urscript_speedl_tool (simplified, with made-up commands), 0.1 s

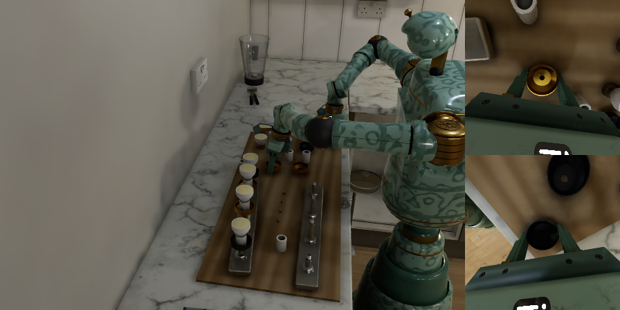R 367 883 1606, -10 99 -14, -84 0 54, 56. L 135 883 1429, -16 99 6, 39 0 92, 56. Base. Camera 1821, -1 51 86, 100 1 0

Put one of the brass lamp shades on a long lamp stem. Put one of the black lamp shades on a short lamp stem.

right: speedl(in_tool([0.000, 0.000, 0.000, 0.00, 0.00, 0.00]), a=5)
right: rq_move(139)
left: speedl(in_tool([0.019, -0.001, -0.127, 0.00, 0.00, 0.00]), a=5)
left: rq_move(137)
set_base([0.000, 0.000, 0.00])
